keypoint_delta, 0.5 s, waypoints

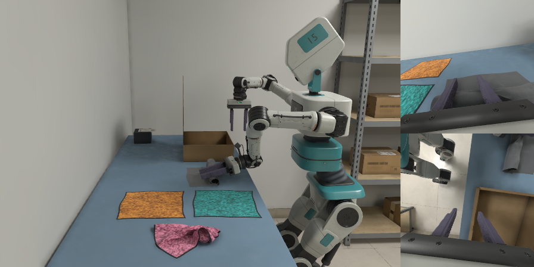R 216 444 1932, 0 100 0, -100 0 -3, 61. L 15 580 1572, -96 26 -12, -13 0 99, 57. Base. Camera 611, 0 24 97, 100 0 0

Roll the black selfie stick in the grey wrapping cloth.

R500500500 L481504497500499500500500500 B500500500
